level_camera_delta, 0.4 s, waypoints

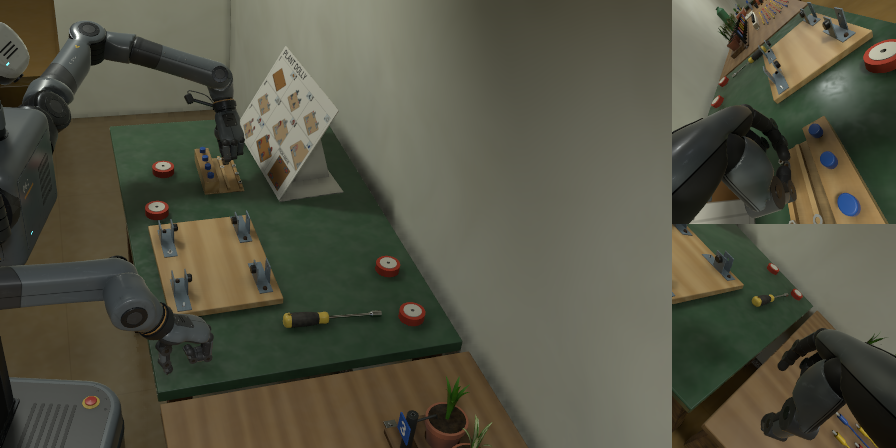R -175 1079 1042, 1 100 0, 86 0 51, 37, tips 17 9 123, 27 83 125, 6 44 75, -13 40 66. L -197 1155 1879, 1 100 1, -44 -1 90, 0, tips 17 -33 108, 25 -55 109, 6 -45 65, -13 -42 58. Base. Camera 2022, 5 58 81, 100 -9 0

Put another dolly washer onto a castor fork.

R499500500500500500501t500500500i500500500m500500500r500500500 L500440430499511501501t501497498i500504498m500500500r500501500 B500500500
